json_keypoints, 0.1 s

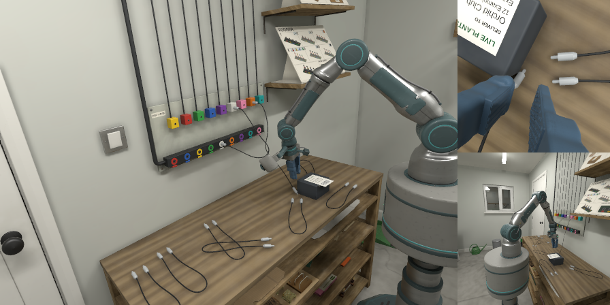R 537 133 123, -1 -22 -97, -11 97 -22, 21. Base. Camera -103 1182 716, 67 -66 -35, -72 -68 -9
{"arm": {"points": [538.4, 159.7, 239.7, 539.1, 113.0, 127.3, 534.8, 152.6, 118.3]}, "base": [0.0, 0.0, 0.000]}

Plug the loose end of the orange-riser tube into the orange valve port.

{"arm": {"points": [571.3, 139.0, 219.3, 555.6, 99.9, 105.1, 549.2, 139.9, 99.6]}, "base": [-0.1, 0.0, 0.000]}
